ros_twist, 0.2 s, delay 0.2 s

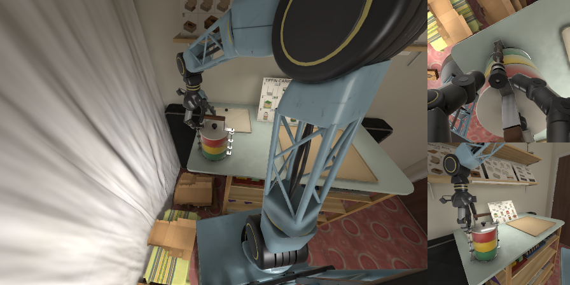R 593 172 222, 0 0 -100, 69 -72 0, 35, tips 0 -31 176, 30 109 169, 0 27 178, -30 107 170. Base. Camera 18 189 696, 66 -12 -74, -18 -98 0

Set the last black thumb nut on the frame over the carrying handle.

twist: {linear: {x: 0.000, y: 0.001, z: 0.066}, angular: {x: 0.00, y: 0.00, z: 0.00}}
gripper: {position: 0.034}
thumb: {thumb_x: 0.000, thumb_y: 0.000, thumb_z: 0.000}
index: {index_x: 0.000, index_y: 0.010, index_z: -0.007}
middle: {middle_x: 0.000, middle_y: 0.000, middle_z: 0.000}
ring: {ring_x: 0.000, ring_y: 0.014, ring_z: -0.009}
cmd_vel: {linear: {x: 0.000, y: 0.000}, angular: {z: 0.00}}
